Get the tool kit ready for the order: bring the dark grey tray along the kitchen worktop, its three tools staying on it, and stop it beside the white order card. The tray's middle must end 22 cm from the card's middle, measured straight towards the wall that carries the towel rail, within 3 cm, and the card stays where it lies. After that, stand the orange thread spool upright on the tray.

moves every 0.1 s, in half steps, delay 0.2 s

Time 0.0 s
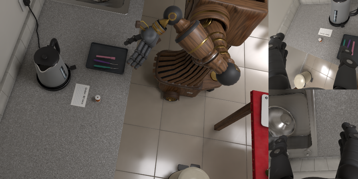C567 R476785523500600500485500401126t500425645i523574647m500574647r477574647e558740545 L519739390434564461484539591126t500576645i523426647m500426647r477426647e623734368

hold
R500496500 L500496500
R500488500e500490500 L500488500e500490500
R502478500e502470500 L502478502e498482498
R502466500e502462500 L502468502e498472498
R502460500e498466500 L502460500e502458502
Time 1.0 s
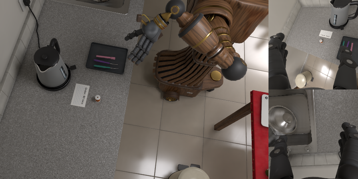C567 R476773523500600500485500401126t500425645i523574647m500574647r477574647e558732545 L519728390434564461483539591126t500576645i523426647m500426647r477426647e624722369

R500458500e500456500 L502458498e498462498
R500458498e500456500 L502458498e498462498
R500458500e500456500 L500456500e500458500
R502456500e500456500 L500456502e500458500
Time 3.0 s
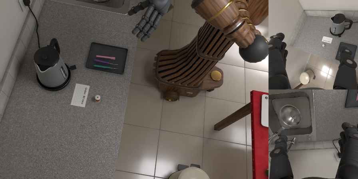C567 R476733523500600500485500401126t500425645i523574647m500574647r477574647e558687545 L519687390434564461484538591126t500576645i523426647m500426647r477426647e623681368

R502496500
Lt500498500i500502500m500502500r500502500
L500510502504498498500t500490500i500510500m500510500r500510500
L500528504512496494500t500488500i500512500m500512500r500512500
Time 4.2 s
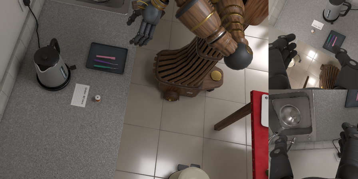C567 R476732523500600500485500401126t500425645i523574647m500574647r477574647e558687545 L520713397454585475473514595087t500557646i523452647m500452647r477452647e613692365

L495600536518476491500t500490500i500512500m500512500r500512500
L497598538516474495500t500490500i500512500m500512500r500512500e486506503
L496598542516472499500t500490500i500512500m500512500r500512500e496462506
L495598540516472499500t500490500i500513500m500513500r500513500
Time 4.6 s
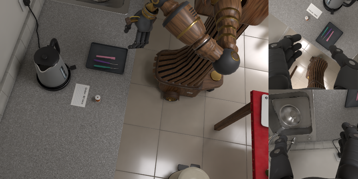C567 R476732523500600500485500401126t500425645i523574647m500574647r477574647e558687545 L520736405466592482457502590064t500547645i523466647m500466647r477466647e606702364

L498598542518472499500t500489500i500511500m500511500r500511500
L498596544518472499500t500488500i500506500m500506500r500506500
L498598544518472499500t500488500i500504500m500504500r500504500
L500598542518470501500t500487500
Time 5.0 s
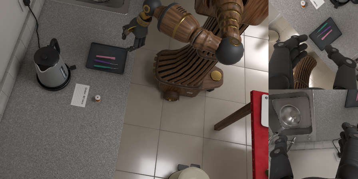C567 R476732523500600500485500401126t500425645i523574647m500574647r477574647e558687545 L519758414470595486438492578039t500536645i523479647m500479647r477479647e603688368

L502598542518470501500t500496499i500502499m500502499r500502499
L502596542518470501500t500491497i500505498m500505498r500505498
L502596542518468499500t500494500i500500499m500500499r500500499
L504596542518466499500t500492498i500503499m500503499r500503499
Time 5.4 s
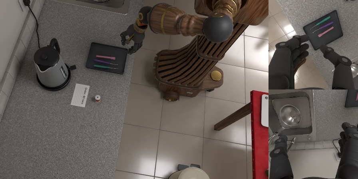C567 R476732523500600500485500401126t500425645i523574647m500574647r477574647e558687545 L520780423473596492422484560025t500525645i523482647m500482647r477482647e588672380

L503590540518470499500t500487495i500506498m500506498r500506498
L503580536516472499500t500501501i500498501m500498501r500498501
L503574534514474497500t500502502
L505568530514476497500t500505503
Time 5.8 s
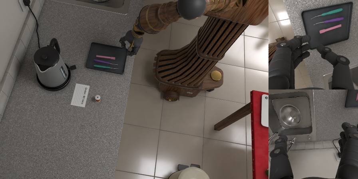C567 R476732523500600500485500401126t500425645i523574647m500574647r477574647e558687545 L521801432476597498410479537011t500515642i523487645m500487645r477487645e565669399

L507544520510484498500
L504516508
hold
hold
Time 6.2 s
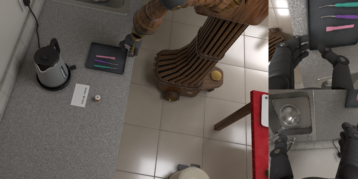C567 R476732523500600500485500401126t500425645i523574647m500574647r477574647e558687545 L522813437479598502405479522019t500519645i523482647m500482647r477482647e552675413

hold
hold
hold
L498498502
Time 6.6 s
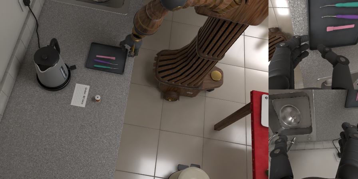C567 R476732523500600500485500401126t500425645i523574647m500574647r477574647e558687545 L522813437478598502405479522020t500519645i523482647m500482647r477482647e552675413

hold
hold
L502498500
hold
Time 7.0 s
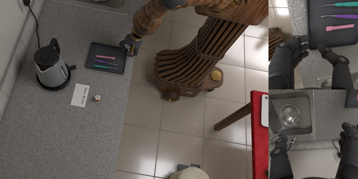C567 R476732523500600500485500401126t500425645i523574647m500574647r477574647e558687545 L522813437478598502405479522020t500519645i523482647m500482647r477482647e551675413

R500502500
R500506500e500508500 Le506502496
R502510500e500512500 L500498500
R502512500e500514500
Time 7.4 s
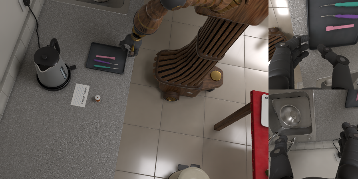C567 R476733523500600500485500401126t500425645i523574647m500574647r477574647e558687545 L522813437478598502405479522020t500519645i523482647m500482647r477482647e552675413

R502514500e500514500 Le512504492
R500518500e500518500 Le514506489
R500522500e500522500 Le516508489
R500524500e500526500 Le520508487
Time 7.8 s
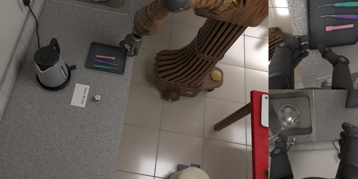C567 R476736523500600500485500401126t500425645i523574647m500574647r477574647e558690545 L522813437478598502405478522020t500519645i523482647m500482647r477482647e554676411

R502526500e500528500 Le521510485
R502528500e500530500 Le523512485
R502530500e500532500 Le525514485
R500534500e500536500 Le527514483
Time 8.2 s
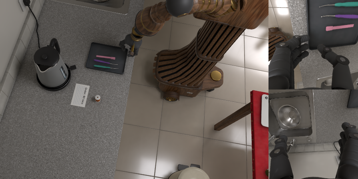C567 R476742523500600500485500401126t500425645i523574647m500574647r477574647e558696545 L522813437478598502405478522020t500519645i523482647m500482647r477482647e558678408

R500536500e500538500 Le529516483
R500538500e500538500 Le531518483
R502540500e500538500 L500498500e531520485
R502540500e500538500 Le531520485
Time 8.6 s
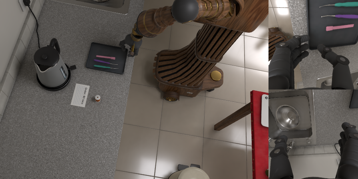C567 R476750523500600500485500401126t500425645i523574647m500574647r477574647e558703545 L522813437478598502405478522020t500519645i523482647m500482647r477482647e563681405

R502540500e502536500 Le531522485
R500542500e502538500 Le532522487
R500544500e500542500 Le530524489
R500546500e500542500 Le530524489
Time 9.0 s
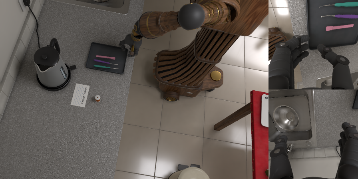C567 R476758523500600500485500401126t500425645i523574647m500574647r477574647e558712545 L522813437478598502405478522020t500519645i523482647m500482647r477482647e570686401

R500546502e500542500 Le530524491
R502544500e500542500 Le530524491
R502540500e500542500 Le530526493
R502542500e500542500 Le530526495
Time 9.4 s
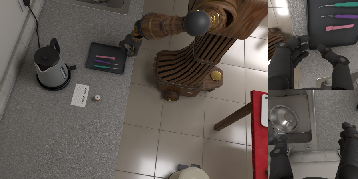C567 R476769523500600500485500401126t500425645i523574647m500574647r477574647e558721545 L522813437478598502405478522020t500519645i523482647m500482647r477482647e577692398

R502542502e500544500 Le530526495
R500544502e500544500 Le530528497
R500542500e500542500 Le528528499
R502540500e500542500 Le526526501
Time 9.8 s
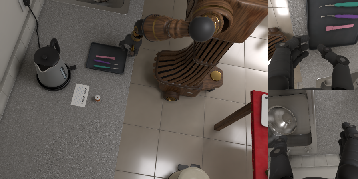C567 R476779523500600500485500401126t500425645i523574647m500574647r477574647e558731545 L522813437478598502405478522020t500519645i523482647m500482647r477482647e584698397

R502538500e500540500 L502500500e526526501
R502538500e500540500 Le526526503
R500536500e500542500 Le526526505
R500534500e498544500 Le524524507
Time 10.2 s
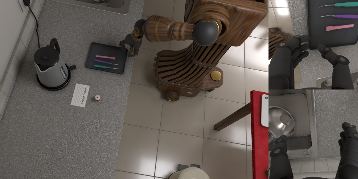C567 R476788523500600500485500401126t500425645i523574647m500574647r477574647e558740545 L522813437478598502405478522020t500519645i523482647m500482647r477482647e590704396

R500530500e498538500 Le520522507
R500528500e500532500 Le518518505
R502526500e500526500 Le514516505
R502524500e500524500 Le512516506
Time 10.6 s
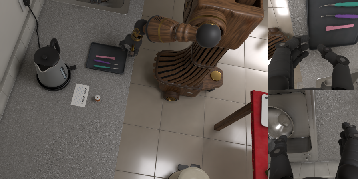C567 R476795523500600500485500401126t500425645i523574647m500574647r477574647e558749545 L522813437478598502405478522020t500519645i523482647m500482647r477482647e595709397

R500520500e500520500 Le510514506
R500518500e500518500 Le508512504
R500514500e500516500 Le508510504
R500512500e502514500
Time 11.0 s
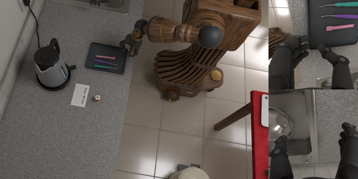C567 R476800523500600500485500401126t500425645i523574647m500574647r477574647e558754545 L522813437478598502405478522020t500519645i523482647m500482647r477482647e598712399

R500508500e502510500 L500502500
R502504500e500504500
hold
R500500500
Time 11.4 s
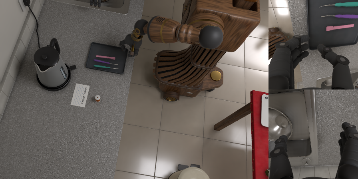C567 R476802523500600500485500401126t500425645i523574647m500574647r477574647e558757545 L522813437478598502405478522020t500519645i523482647m500482647r477482647e600714399

R500500500
hold
hold
L502516508502494500500
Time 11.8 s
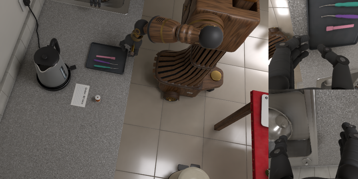C567 R476803523500600500485500401126t500425645i523574647m500574647r477574647e558758545 L522813437478598502405478522020t500519645i523482647m500482647r477482647e600714399

L505534514504490498500
L505542514504490498500
L502542512502492500500
L502538506502496500500
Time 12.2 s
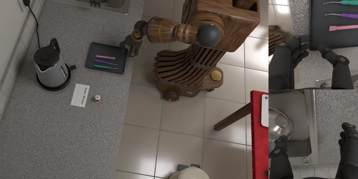C567 R476802523500600500485500401126t500425645i523574647m500574647r477574647e558758545 L522817439479598502404479518020t500519645i523482647m500482647r477482647e597714401

L500532502
L500528500
L502524500
hold
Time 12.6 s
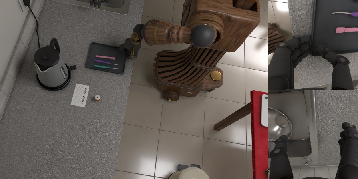C567 R476803523500600500485500401126t500425645i523574647m500574647r477574647e558758545 L523826440479598503403479514020t500519645i523482647m500482647r477482647e592716401

L500506500
hold
hold
Lt500495500i500503501m500503501r500504501
hold
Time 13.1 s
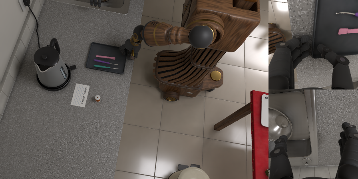C567 R477802523500600500485500401126t500425645i523574647m500574647r477574647e558758545 L523828440479598503403479514018t500519645i523483646m500483646r477483646e590717401

Lt500495500i500504501m500504501
Lt500495500i500504500m500504500r500505500
Lt500495500i500505500m500505500r500505500
Lt500495500i500504500m500505500r500505500
